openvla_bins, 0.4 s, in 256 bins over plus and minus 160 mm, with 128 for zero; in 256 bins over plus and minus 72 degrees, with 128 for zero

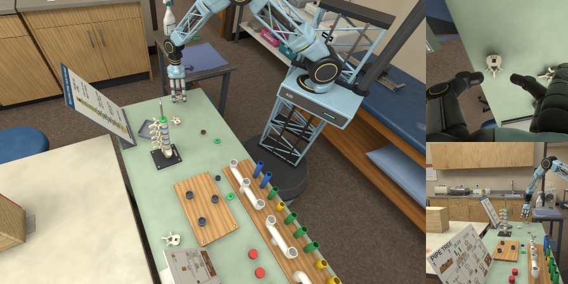R -219 -318 1327, -6 68 73, 21 72 -66, 52, tips 0 -38 160, 30 122 159, 0 37 163, -30 124 157. Base. Camera 934, 8 -62 -78

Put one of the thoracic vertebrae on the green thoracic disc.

137 132 139 128 126 126 88 128 128 128 128 128 128 128 128 128 128 128 128 128 128 128
